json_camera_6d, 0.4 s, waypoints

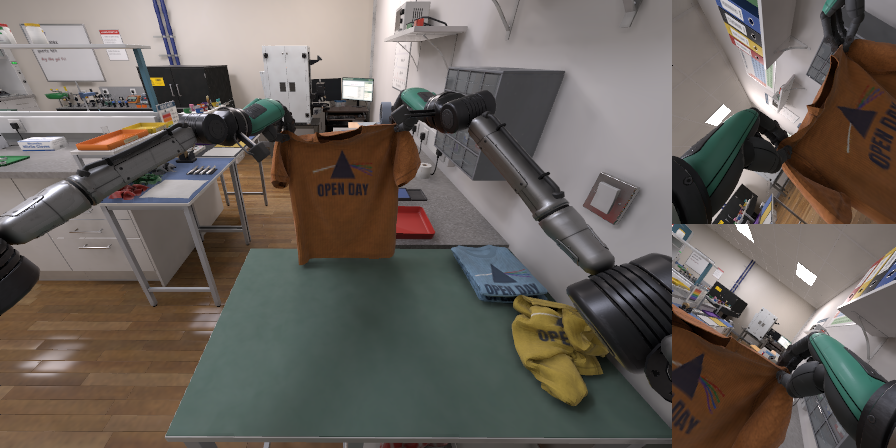R 146 -230 640, -17 25 95, -17 -96 22, 0, tips 15 45 122, 23 57 126, 5 55 125, -12 50 122, -28 52 109. L -120 -211 649, 20 16 97, -54 84 -3, 0, tips 17 -46 121, 20 -60 126, 5 -57 125, -12 -53 121, -28 -55 109. Base. Head 0 30. Camera 1448, 0 -85 -52
{"right": {"position": [0.146, -0.230, 0.640], "rotation": [-0.971, 0.123, -0.205, -0.168, -0.961, 0.220], "gripper": 0.000, "thumb": [0.015, 0.045, 0.122], "index": [0.023, 0.057, 0.126], "middle": [0.005, 0.055, 0.125], "ring": [-0.012, 0.050, 0.122], "little": [-0.028, 0.052, 0.109]}, "left": {"position": [-0.120, -0.211, 0.649], "rotation": [0.820, 0.513, -0.255, -0.537, 0.843, -0.032], "gripper": 0.000, "thumb": [0.017, -0.046, 0.121], "index": [0.020, -0.060, 0.126], "middle": [0.005, -0.057, 0.125], "ring": [-0.012, -0.053, 0.121], "little": [-0.028, -0.055, 0.109]}, "base": [0.000, 0.000, 0.000], "head": [0.000, 0.525]}

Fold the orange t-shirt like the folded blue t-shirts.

{"right": {"position": [0.165, -0.223, 0.641], "rotation": [-0.971, 0.124, -0.206, -0.170, -0.960, 0.221], "gripper": 0.000, "thumb": [0.018, 0.064, 0.112], "index": [0.020, 0.041, 0.119], "middle": [0.005, 0.049, 0.122], "ring": [-0.012, 0.050, 0.122], "little": [-0.028, 0.052, 0.109]}, "left": {"position": [-0.102, -0.206, 0.649], "rotation": [0.820, 0.513, -0.254, -0.537, 0.843, -0.033], "gripper": 0.000, "thumb": [0.018, -0.061, 0.114], "index": [0.021, -0.045, 0.120], "middle": [0.005, -0.052, 0.122], "ring": [-0.012, -0.053, 0.121], "little": [-0.028, -0.055, 0.109]}, "base": [0.000, 0.000, 0.000], "head": [0.000, 0.525]}
